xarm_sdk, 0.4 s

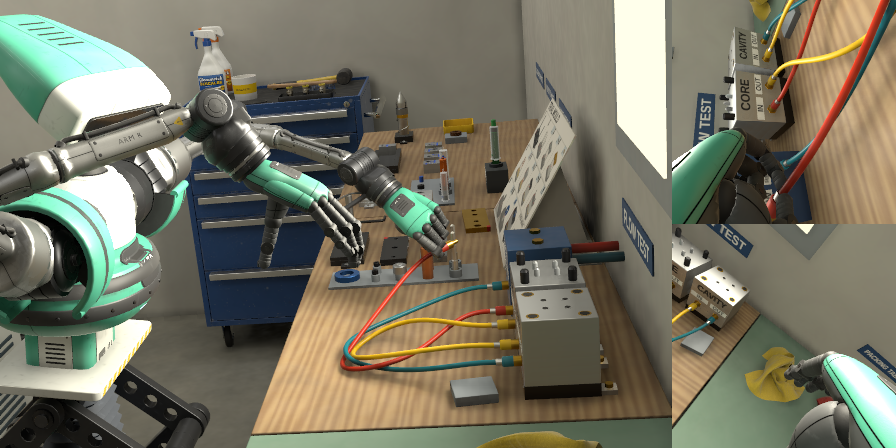R 437 -263 1143, 0 0 -100, 100 0 0, 96, tips 15 -12 123, 21 106 124, 4 106 125, -13 107 122, -28 104 102. L 582 285 949, 52 27 -81, -45 89 1, 0, tips 17 -37 106, 19 -55 108, 6 -45 63, -10 -43 56, -22 -42 51. Base. Camera 646 -1456 1537, -14 95 -28, 99 11 -10
right.set_servo_cartesian([437.0, -262.7, 1142.9, 180.0, 0.0, 90.0])
right.set_gripper_position(850)
right.move_thumb(15.0, -12.0, 123.1)
right.move_index(21.1, 105.6, 124.2)
right.move_middle(4.0, 106.3, 125.3)
right.move_ring(-12.5, 106.7, 121.6)
right.move_little(-28.2, 104.4, 102.2)
left.set_servo_cartesian([582.3, 284.5, 949.0, 179.3, 35.9, -153.7])
left.set_gripper_position(0)
left.move_thumb(17.5, -36.7, 105.8)
left.move_index(19.3, -55.3, 107.7)
left.move_middle(6.0, -44.6, 62.8)
left.move_ring(-10.2, -42.9, 56.0)
left.move_little(-22.1, -42.0, 50.7)
base.move(0.0, 0.0, 0.0)

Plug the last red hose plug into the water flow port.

right.set_servo_cartesian([437.1, -262.8, 1142.6, 180.0, 0.0, 90.0])
left.set_servo_cartesian([628.3, 293.6, 945.6, 179.8, 35.3, -173.3])
left.move_thumb(20.3, -54.5, 94.9)
left.move_index(22.1, -38.9, 96.2)
left.move_middle(6.0, -44.7, 62.9)
left.move_ring(-10.6, -42.6, 56.0)
left.move_little(-21.4, -41.2, 51.1)
base.move(0.1, 0.0, 0.0)
